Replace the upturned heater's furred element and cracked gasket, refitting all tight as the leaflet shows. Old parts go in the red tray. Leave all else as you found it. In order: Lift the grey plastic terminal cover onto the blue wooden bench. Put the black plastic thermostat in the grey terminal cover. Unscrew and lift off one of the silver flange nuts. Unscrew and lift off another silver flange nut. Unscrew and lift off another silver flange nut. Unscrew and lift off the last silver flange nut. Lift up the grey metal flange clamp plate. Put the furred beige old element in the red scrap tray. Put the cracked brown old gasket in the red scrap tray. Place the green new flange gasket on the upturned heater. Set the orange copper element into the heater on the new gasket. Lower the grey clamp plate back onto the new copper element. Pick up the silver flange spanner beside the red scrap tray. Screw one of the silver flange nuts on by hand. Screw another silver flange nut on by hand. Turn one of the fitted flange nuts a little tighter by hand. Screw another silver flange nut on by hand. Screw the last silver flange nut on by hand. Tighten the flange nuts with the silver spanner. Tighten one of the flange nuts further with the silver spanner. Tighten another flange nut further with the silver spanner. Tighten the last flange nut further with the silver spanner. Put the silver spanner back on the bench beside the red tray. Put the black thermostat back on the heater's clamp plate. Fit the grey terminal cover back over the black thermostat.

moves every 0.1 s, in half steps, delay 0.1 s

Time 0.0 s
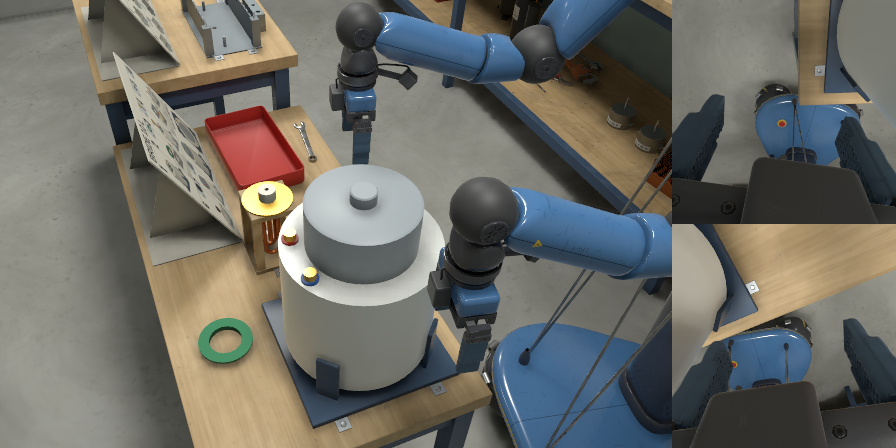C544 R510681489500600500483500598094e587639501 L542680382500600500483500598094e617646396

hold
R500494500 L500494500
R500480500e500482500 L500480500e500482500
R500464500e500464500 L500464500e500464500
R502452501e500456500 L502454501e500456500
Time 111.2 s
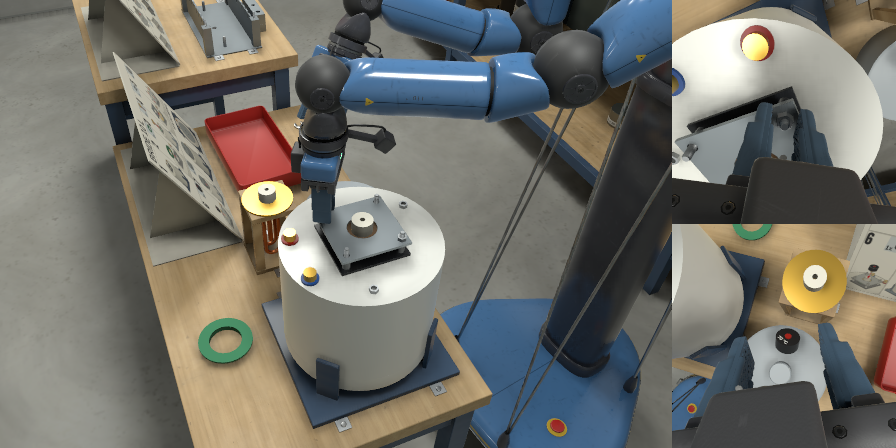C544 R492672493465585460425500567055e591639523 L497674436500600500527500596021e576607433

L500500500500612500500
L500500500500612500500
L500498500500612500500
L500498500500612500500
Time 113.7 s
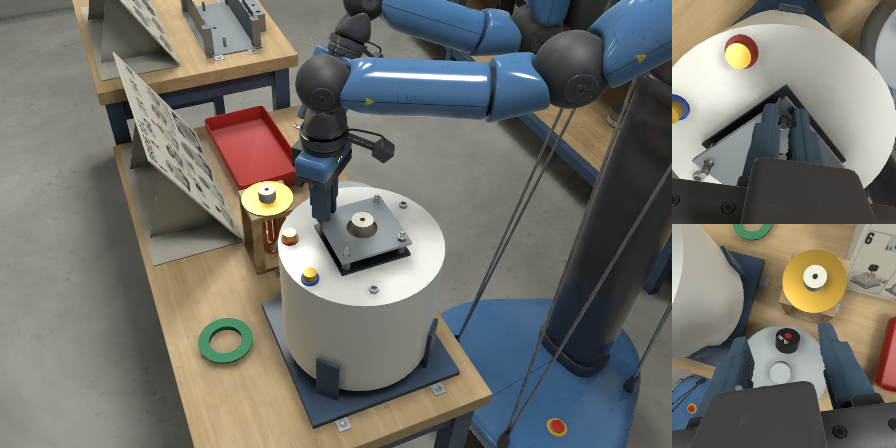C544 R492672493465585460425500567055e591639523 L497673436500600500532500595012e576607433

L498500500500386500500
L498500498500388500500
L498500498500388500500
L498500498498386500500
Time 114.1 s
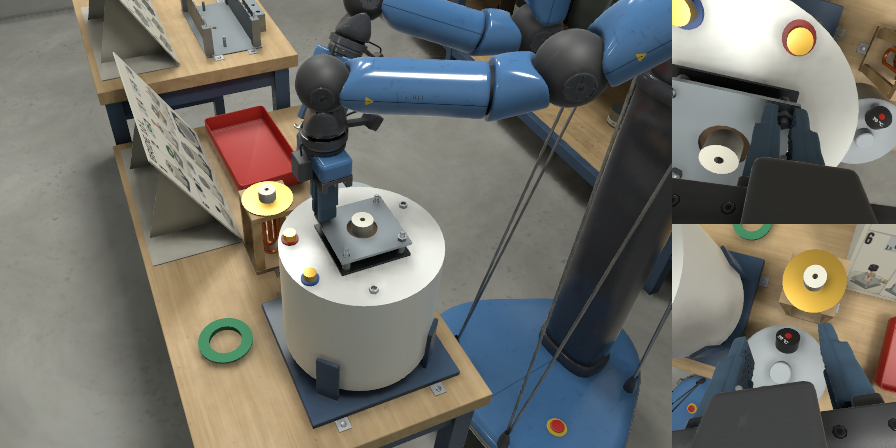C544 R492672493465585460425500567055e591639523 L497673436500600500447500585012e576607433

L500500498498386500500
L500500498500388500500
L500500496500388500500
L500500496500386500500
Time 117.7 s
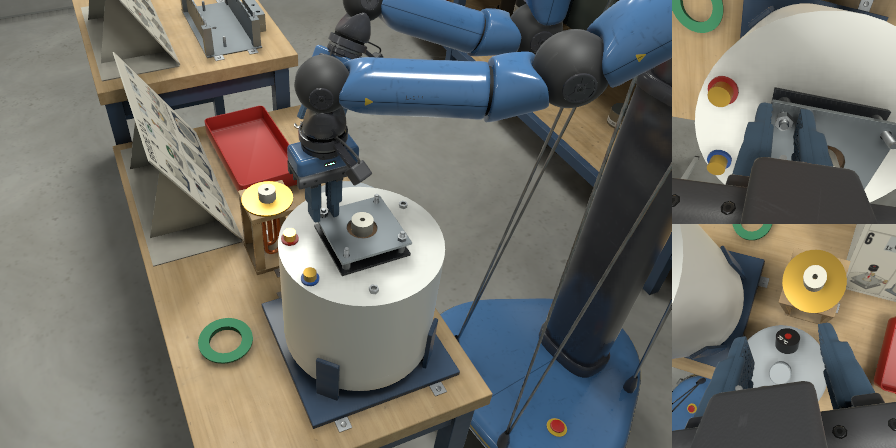C544 R492672493465585460425500567055e591639523 L496674436500600500595500530021e576607433

L500500500500612500500
L502500500500612500500
L502498500500604500479
L500500500500566500500
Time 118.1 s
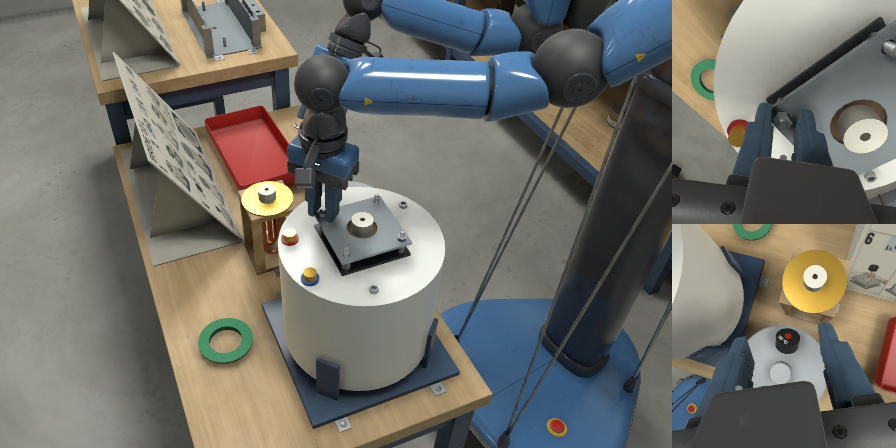C544 R492672493465585460425500567055e591639523 L497673436500600500585500448021e576607433

L500500500500524500500
hold
hold
hold
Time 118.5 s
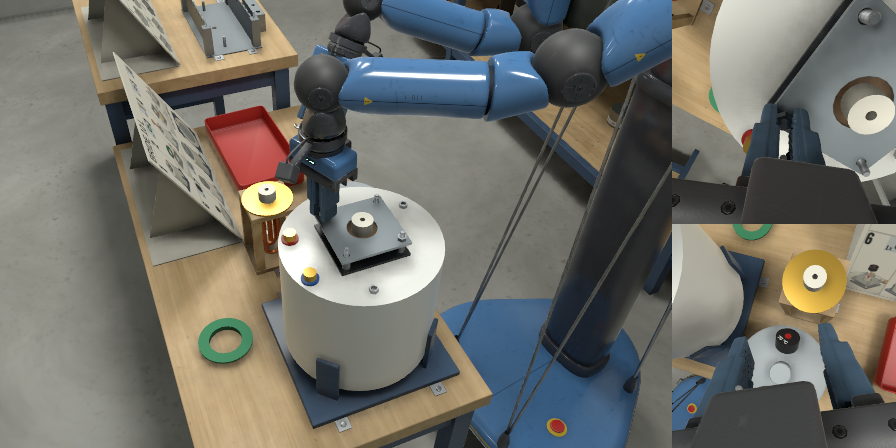C544 R492672493465585460425500567055e591639523 L496673436500600500573500432012e576607433

hold
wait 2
L502500500500452500500
L502500500500404500500
L502500500500390500500
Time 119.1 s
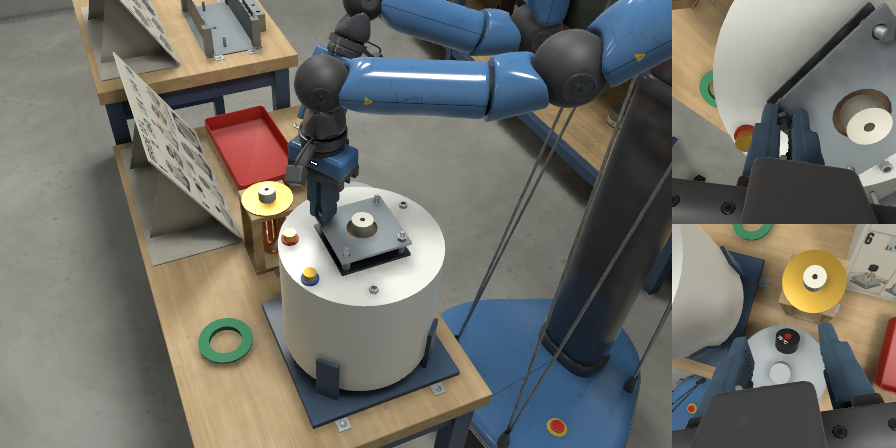C544 R492672493465585460425500567055e591639523 L496673436500600500588500453012e576607433

L502500500500388500500
L500500500500388500500
L500500500500388500500
L500500500500388500500
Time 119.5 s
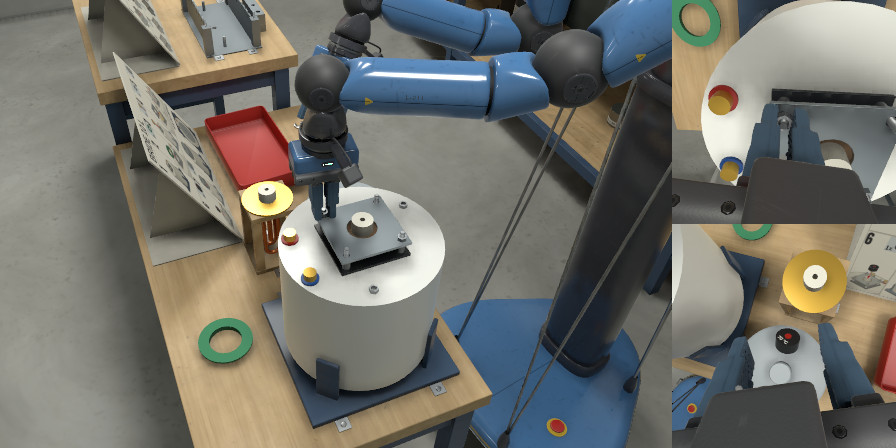C544 R492672493465585460425500567055e591639523 L497673436500600500593500537012e576607433

L500500500500388500500
L500500500500388498500
L500500500500388498500
L500500500500388500500
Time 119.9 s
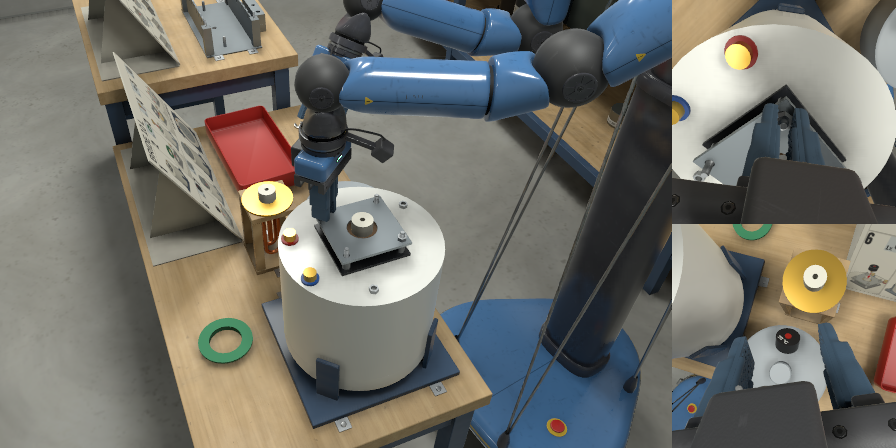C544 R492672493465585460425500567055e591639523 L497673436500600500532500595012e576607433

L500500498500388500500
L500500498500388500500
L500500498500388500500
L500500498500388500500
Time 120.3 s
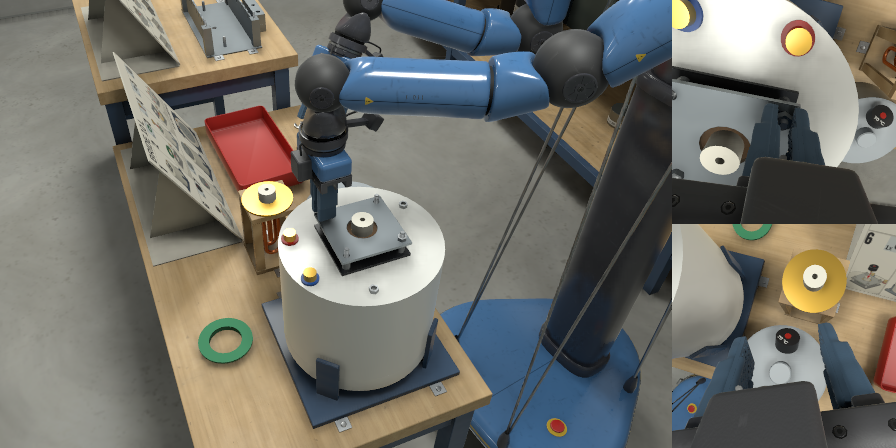C544 R492672493465585460425500567055e591639523 L497673436500600500449500586012e576607433

L500500498500388500500
L500500498500388500500
L500500498500388500500
L500500498500388498500
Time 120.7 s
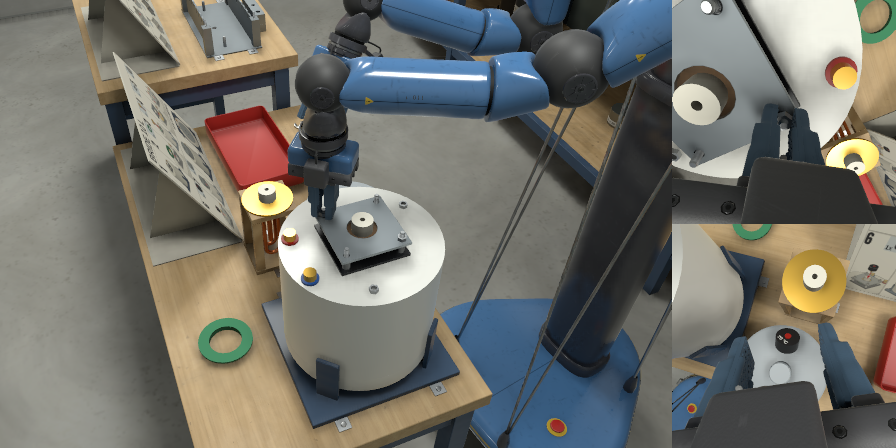C544 R492672493465585460425500567055e591639523 L497673436500600500401500517012e576607433

L500500498500388498500
L500500498498388500500
L502498498498396500500
L502496498500436500500
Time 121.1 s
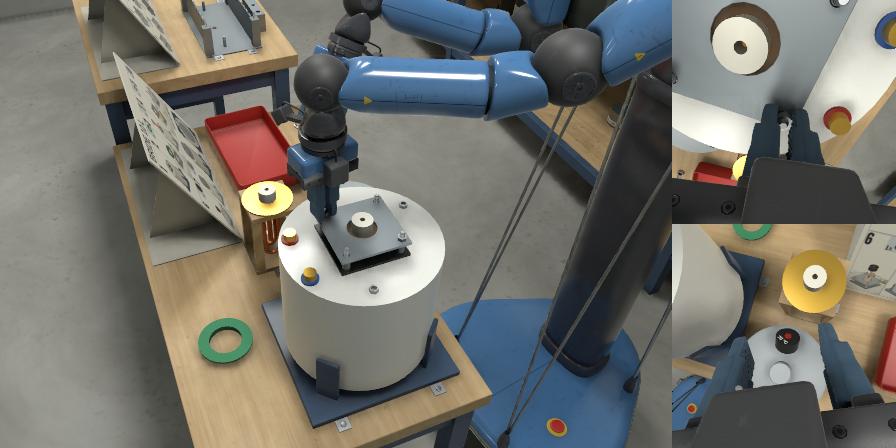C544 R492672493465585460425500567055e591639523 L496673436500600500423500436012e576606433

L500492498500478500500
hold
hold
hold
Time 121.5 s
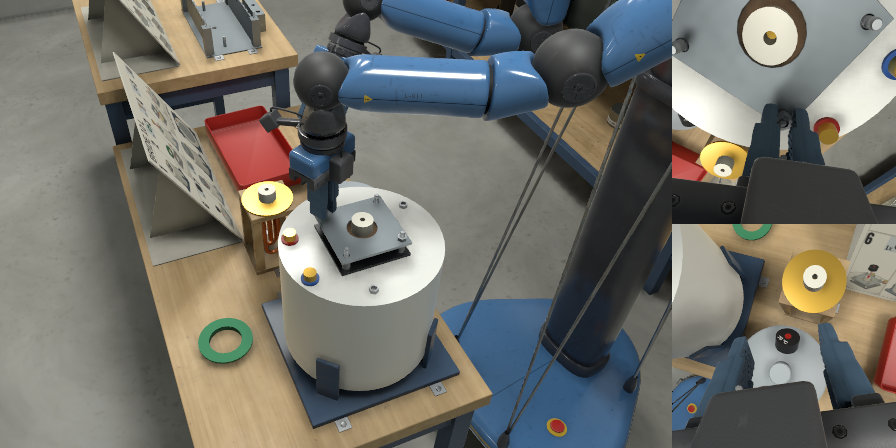C544 R492672493465585460425500567055e591639523 L496672436500600500436500423012e576607433

L504486504
L506476508500508500500
L508484514500546500500
L510496520500586500500
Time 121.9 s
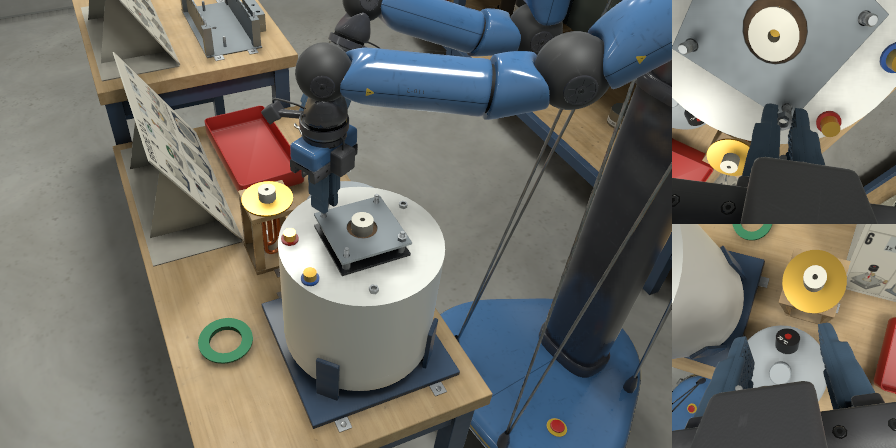C544 R492672493465585460425500567055e591639523 L497669437500600500431500428012e577608434

L513502524500606500500
L513502528500610500500
L515506530500610500500
L517510528500612500500
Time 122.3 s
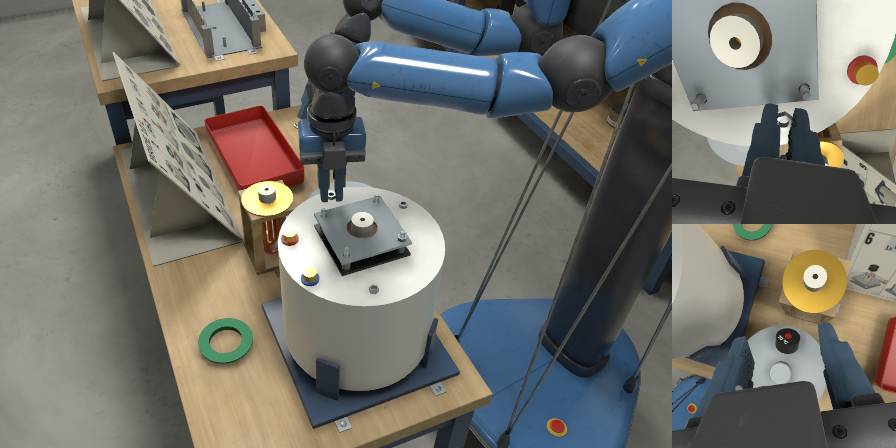C544 R492672493465585460425500567055e591639523 L500670443500600500400500500012e579610436

L515512526500612498500
L513514524500614498500
L513516524502614500500
L512518522502612500500
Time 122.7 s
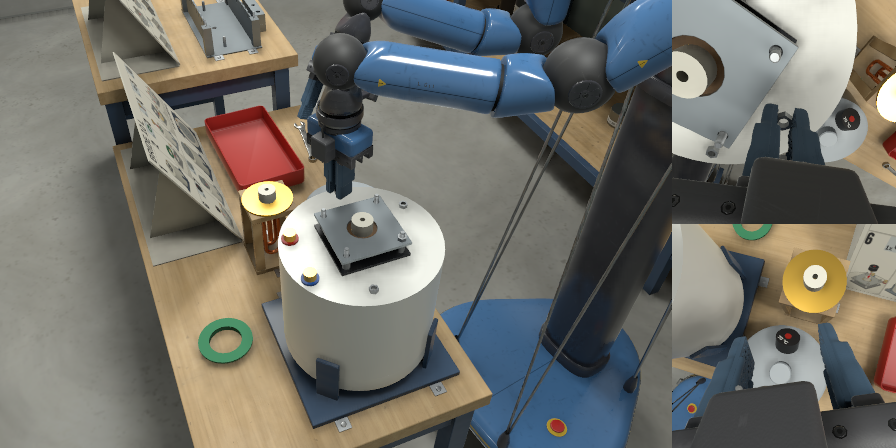C544 R492672493465585460425500567055e591639523 L503673448500600500436500577012e582612439

L510518522500612500500
L510518520500610500500
L508518516500596500500
L508518514500578500500
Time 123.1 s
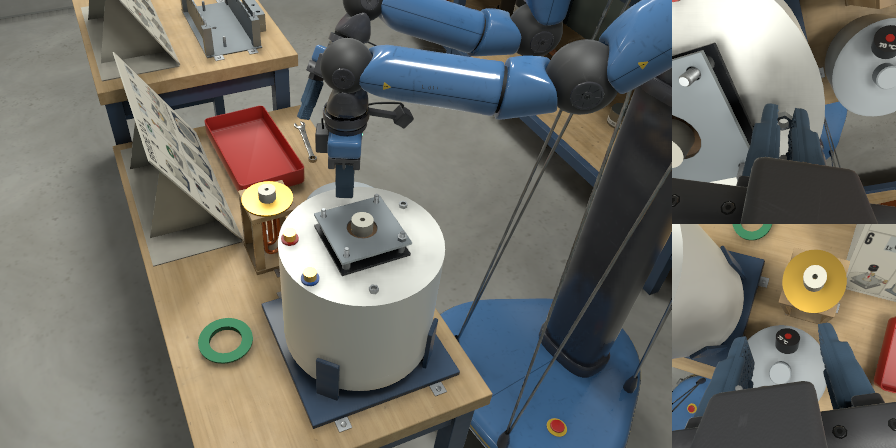C544 R492672493465585460425500567055e591639523 L505677453501600500515500599012e584614441

L506522512500544502500
L504524508
L502516502500502500500
hold
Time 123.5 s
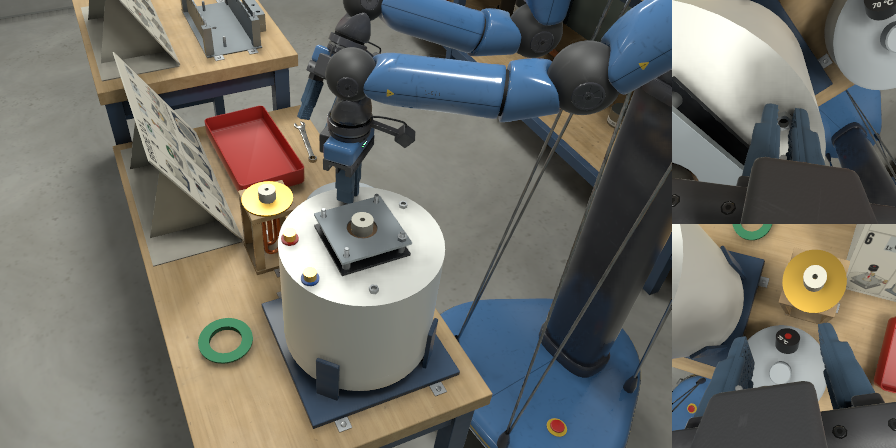C544 R492672493465585460425500567055e591639523 L506682455500600500541500591012e585615442

hold
L500500500500500500510
hold
hold
hold
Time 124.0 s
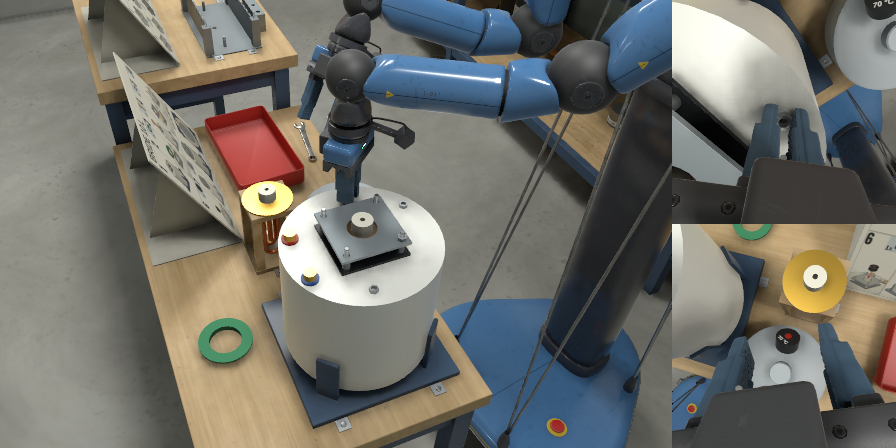C544 R492672493465585460425500567055e591639523 L506682455500600500542500591019e585615442

L500496500
L502476496500502500500
L508458490500512500500
L514452480500552500500
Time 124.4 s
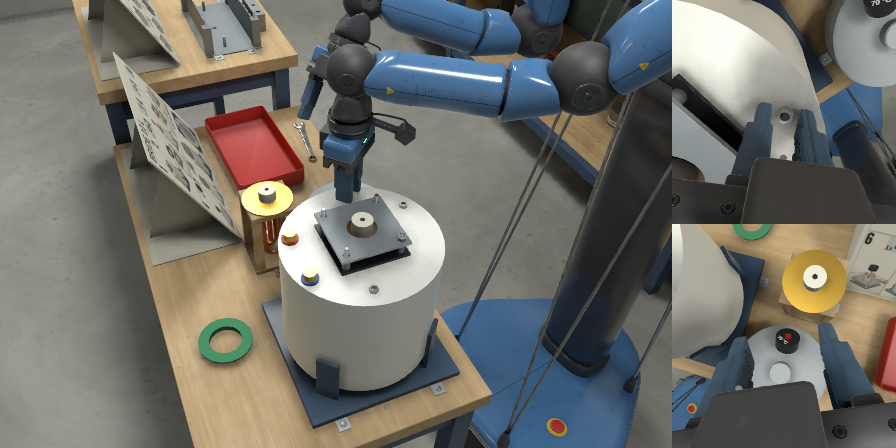C544 R492672493465585460425500567055e591639523 L507678454500600500544500590022e585615441

L521454472500592500503
L527460459500606500500
L533470451500606498500
L535482449500608498500
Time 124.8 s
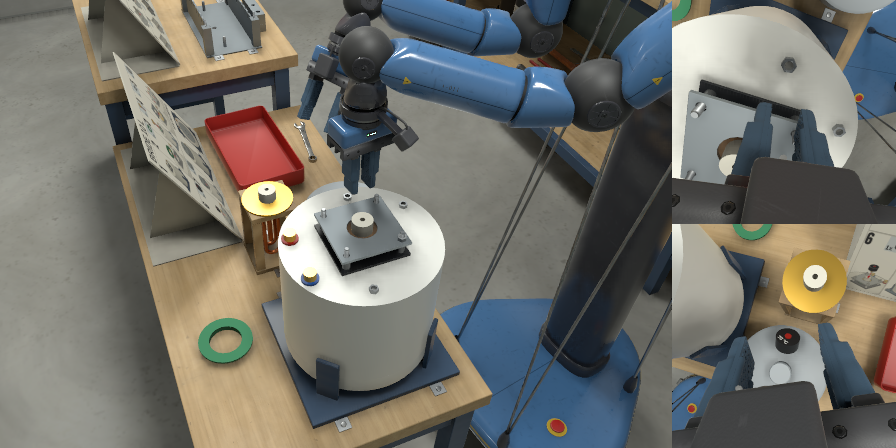C544 R492672493465585460425500566055e591639523 L512669447500600500590500543025e590620438

L533492451500610500500
L533498449500610500500
L535502447500606500500
L535504449500606500500
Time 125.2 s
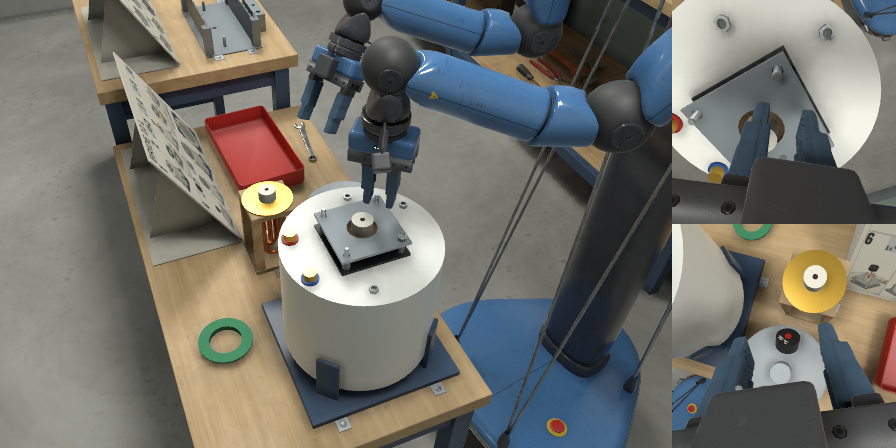C544 R492672493465585460425500567055e591639523 L519667435500600500592500461025e597625433

L533504455498606500500
L527506461498584500500
L521510468500554500500
L514508480500528500500
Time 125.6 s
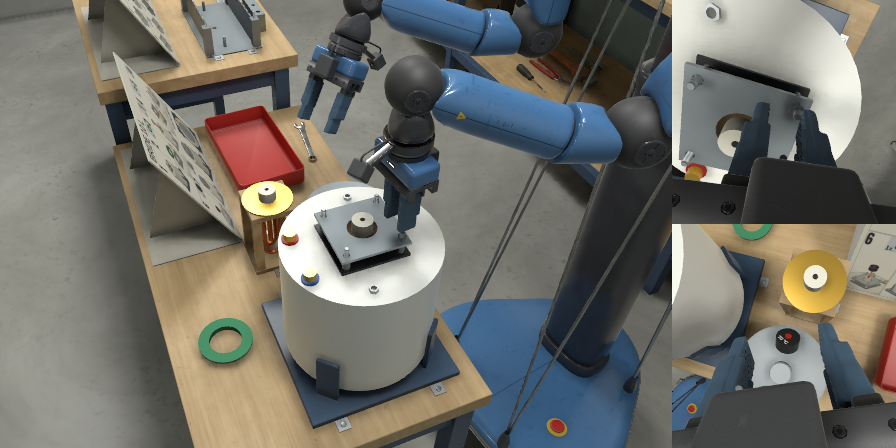C544 R492672493465585460425500567055e591639523 L526669426500600500546500411025e603628430

L506502492
hold
hold
hold
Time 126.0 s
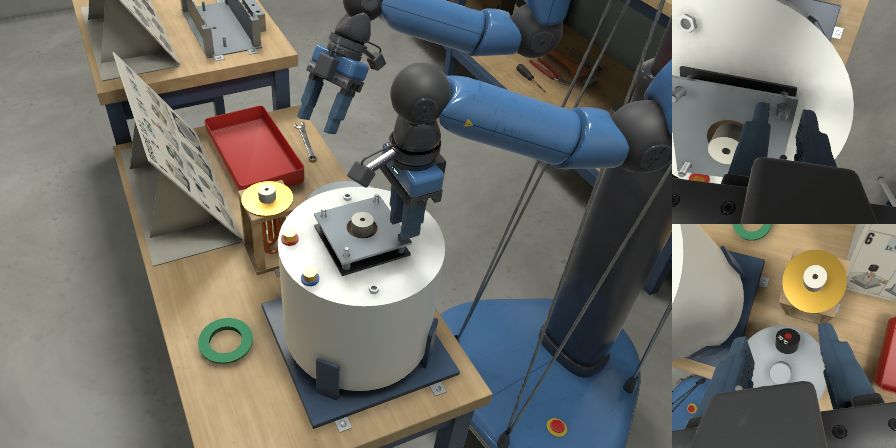C544 R492672493465585460425500567055e591639523 L527669424500600500539500408025e605629429

L500500500
hold
L500500500
hold
L500500500
hold
L500500500
L500506500500500500497
L498522498
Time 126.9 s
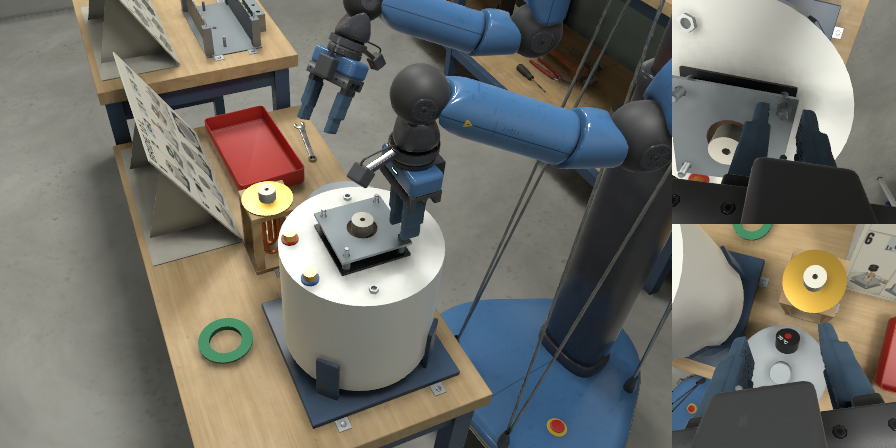C544 R492672493465585460425500567055e591639523 L527670424500600500540500408025e605629429

L498530498
L500520500
L500508500
hold
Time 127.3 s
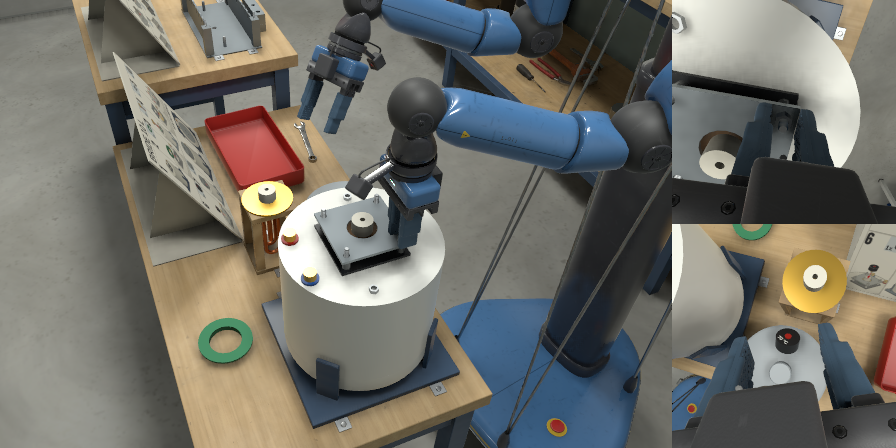C544 R492672493465585460425500567055e591639523 L527674424500600500540500408022e605630429

hold
L502500500500500500478
hold
hold
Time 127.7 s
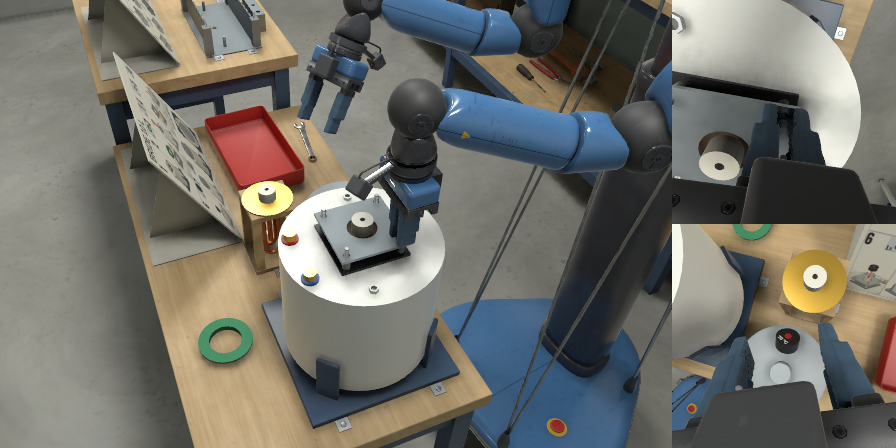C544 R492672493465585460425500567055e591639523 L527675424500600500540500408012e606630429

hold
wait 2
L500500500500450500500
L500500500500402500500
L500500500500388498500
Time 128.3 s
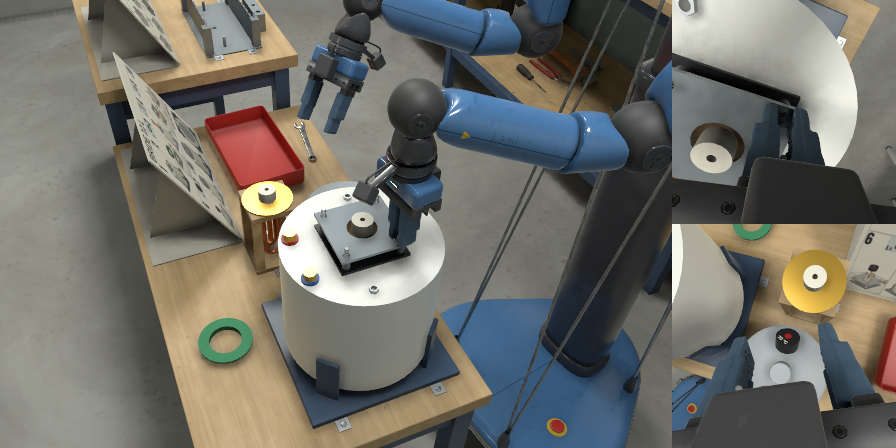C544 R492672493465585460425500567055e591639523 L527675424500600500562500422012e606630429

L500500500500386498500
L500500500500384500500
L500500500500386500500
L500500500500386500500
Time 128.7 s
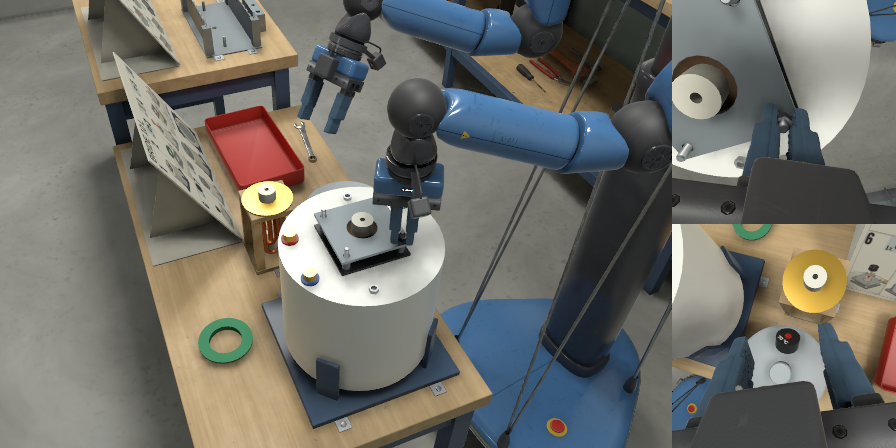C544 R492672493465585460425500567055e591639523 L527675424500600500600500499012e605630429

L500500500500386500500
L500500500500386500500
L500500500500386500500
L500500500500386500500
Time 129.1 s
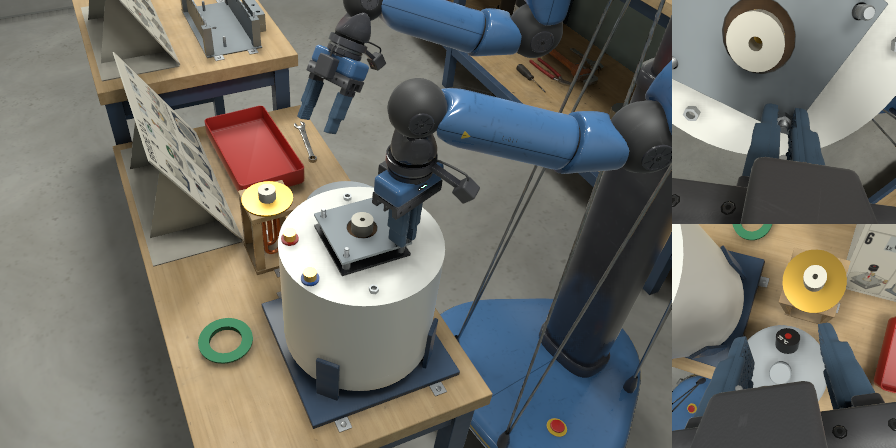C544 R492672493465585460425500567055e591639523 L527675424500600500565500576012e605630429

L500500500500386500500
L500500500500384498500
L500500500500386498500
L500500500500386500500
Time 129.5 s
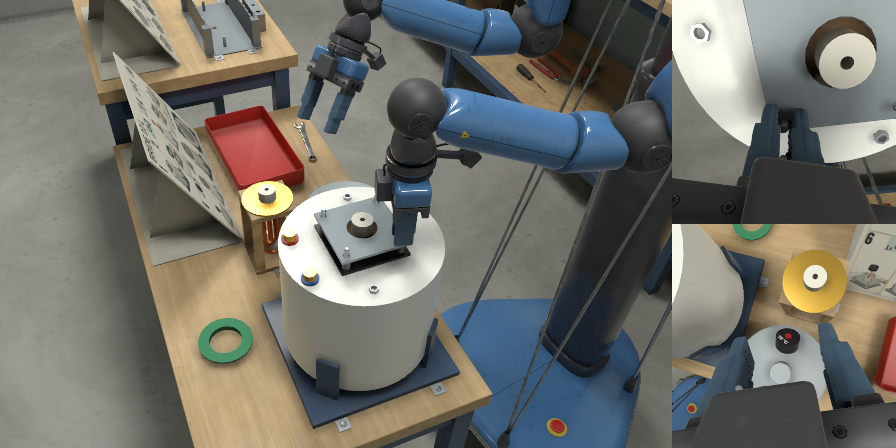C544 R492672493465585460425500567055e591639523 L527674424500600500482500598012e605630429

L500500500500384500500
L500500500500386500500
L500500500500386500500
L500500500500386500500
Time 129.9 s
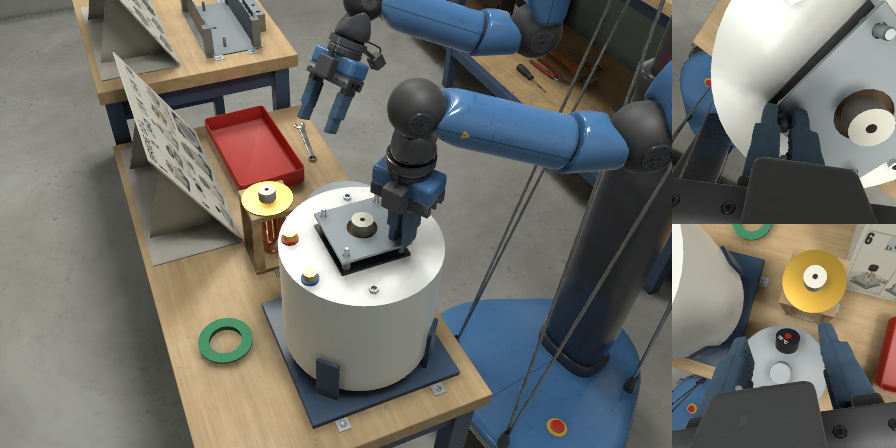C544 R492672493465585460425500567055e591639523 L527674424500600500413500549012e605630429

L500500500500386500500
L500500500500386500500
L500500500500384500500
L500500500500384498500
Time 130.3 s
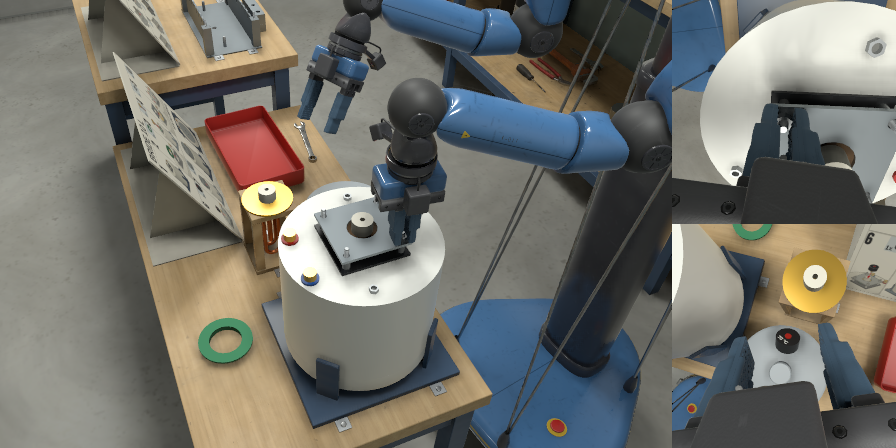C544 R492672493465585460425500567055e591639523 L527674424500600500407500464012e605630429

L500500500500386498500
L500500500500386500500
L500500500500394500500
L500500500500434500500
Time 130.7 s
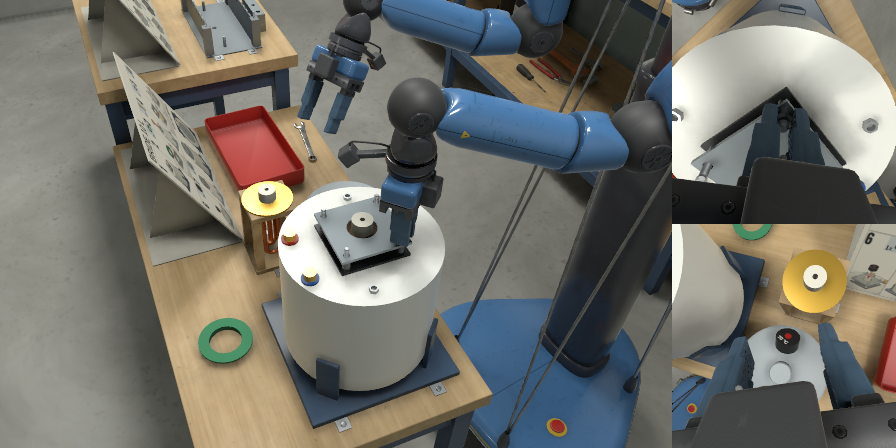C544 R492672493465585460425500567055e591639523 L527674424500600500468500405012e605630429

L500500500500478500510
L500500500500496500509
hold
hold
